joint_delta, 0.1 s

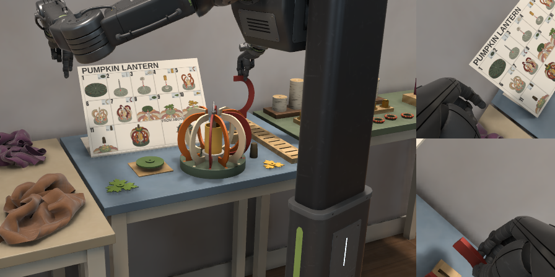R joints 47 59 -72 94 31 -52 68, 548 -336 995, 0 0 -100, 97 -26 0, 1, tips 13 33 105, 20 48 105, 5 47 105, -8 35 47, -18 35 43. L joints 43 57 -40 85 79 -60 -21, 573 333 1111, 0 0 -100, -82 57 0, 45, tips 13 0 104, 13 -79 105, 6 -37 62, -8 -34 55, -18 -32 50. Torso joints 930. Base. Camera -823 1020 1472, 71 -61 -35, -65 -76 1

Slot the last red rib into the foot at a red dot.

R538482505555529449454499t501513495i499494498m500494497r499500500l500500500 L500500500500500500500501t500500500i500500500m500500500r500500500l500500499
